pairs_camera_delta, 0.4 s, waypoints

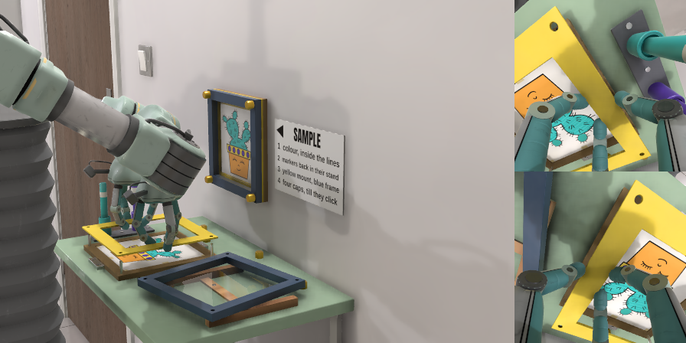R -197 143 1547, 2 97 23, -49 -19 85, 32, tips 0 -29 146, 16 12 146, -20 12 146. L -284 111 1698, 1 97 23, -49 -20 85, 34, tips 0 28 146, 19 -13 146, -21 -12 146. Base. Camera 545, -1 -97 -23

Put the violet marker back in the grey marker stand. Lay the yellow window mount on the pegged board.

R: position x=+2 y=+16 z=-1 rotation rx=+0.2 ry=+0.6 rz=-0.2 grip=-16 thumb thumb_x=+0 thumb_y=+12 thumb_z=-4 index index_x=-7 index_y=-12 index_z=-5 middle middle_x=+4 middle_y=-10 middle_z=-3 | L: position x=+2 y=+14 z=+3 rotation rx=+0.1 ry=+0.0 rz=+0.0 grip=-15 thumb thumb_x=+0 thumb_y=-12 thumb_z=-5 index index_x=-7 index_y=+14 index_z=-5 middle middle_x=+4 middle_y=+9 middle_z=-3 | base forward=+0 left=+0 turn_left=+0.0
